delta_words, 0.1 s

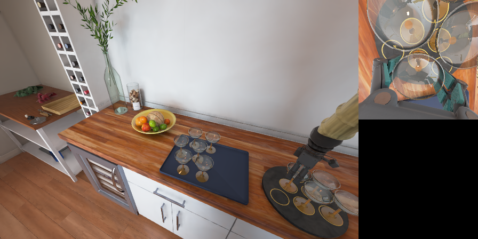R 556 580 404, -1 100 0, -80 0 -59, 88. Base. Camera 695, 0 56 83, 100 0 0

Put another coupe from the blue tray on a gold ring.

R down 3 open 24 B500500500
